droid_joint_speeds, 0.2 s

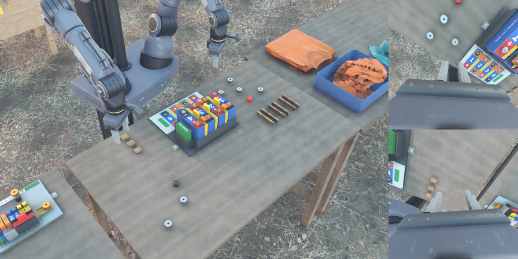R joints 11 7 -8 108 -21 59 -29, 371 -365 216, 1 0 -100, 34 -94 0, 57. L joints -11 10 -10 122 -24 51 36, 352 236 180, 0 0 -100, 33 -94 0, 23. Torso joints 584. Base. Camera 1162 -927 1213, -44 54 -72, 78 63 0

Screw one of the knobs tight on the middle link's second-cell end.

[0.00, 0.00, 0.00, 0.00, 0.00, 0.00, 0.00, 0.48, 0.00, 0.00, 0.00, 0.00, 0.00, 0.00, 0.00, 0.79, 0.000, 0.005, 0.000, 0.44]
